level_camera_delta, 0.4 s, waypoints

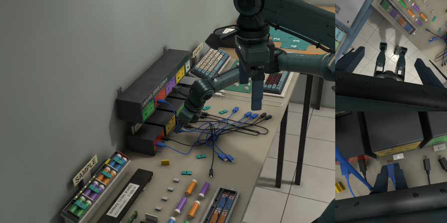R -24 865 1288, -46 87 20, 41 1 91, 15. L 149 450 801, 0 100 0, -6 0 100, 110. Base. Camera 915, -4 52 85, 100 7 0

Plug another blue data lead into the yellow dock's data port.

R489499503501500500485 B500500500
